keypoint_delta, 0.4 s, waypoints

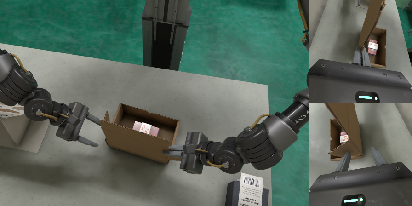R -163 773 250, 66 74 -16, -24 0 -97, 62. L 65 752 190, -74 64 20, 26 -1 97, 2. Base. Camera 943, 3 90 43, 100 -3 0

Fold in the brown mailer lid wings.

R530512500513478464528478524 L498500501498501492501500501 B500500500
